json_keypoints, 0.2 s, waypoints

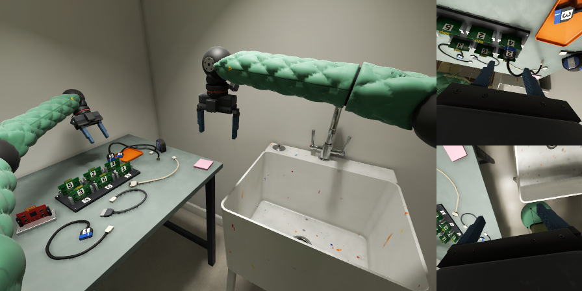R 694 335 301, 0 0 -100, 0 -100 0, 110. L 660 936 166, -4 -60 -80, 100 -6 0, 60. Head 27 26. Camera 144 52 559, 80 41 -45, 45 -89 0
{"right": {"points": [694.6, 335.1, 421.0, 694.3, 399.8, 300.8, 694.1, 269.8, 301.1]}, "left": {"points": [664.6, 1008.0, 261.7, 699.6, 933.4, 165.7, 619.9, 938.4, 166.0]}, "head": [0.472, 0.453]}

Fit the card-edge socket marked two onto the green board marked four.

{"right": {"points": [694.6, 335.3, 420.3, 694.0, 399.9, 300.1, 694.1, 269.9, 300.6]}, "left": {"points": [663.6, 1011.6, 267.5, 698.7, 937.3, 171.3, 619.0, 942.2, 171.6]}}
